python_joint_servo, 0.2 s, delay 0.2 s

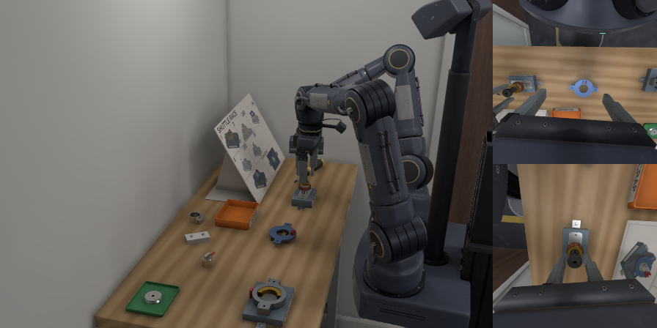R joints 10 15 14 109 -27 61 94, 405 -246 960, 0 0 -100, 97 23 0, 36. L joints -50 25 -3 94 -13 76 51, 343 -31 1062, 0 0 -100, 0 100 0, 110. Torso joints 482. Base. Camera -4 1431 1737, 32 -86 -40, -94 -34 0
right.servo_j([0.175, 0.253, 0.243, 1.903, -0.473, 1.068, 1.647])
right.gripper.move(0.036)
left.servo_j([-0.864, 0.429, -0.054, 1.641, -0.221, 1.334, 0.893])
left.gripper.move(0.110)
torso.move(0.482)
base.move(0.000, 0.000, 0.000)

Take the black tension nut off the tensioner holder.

right.servo_j([0.073, 0.250, 0.119, 1.899, -0.434, 1.056, 2.418])
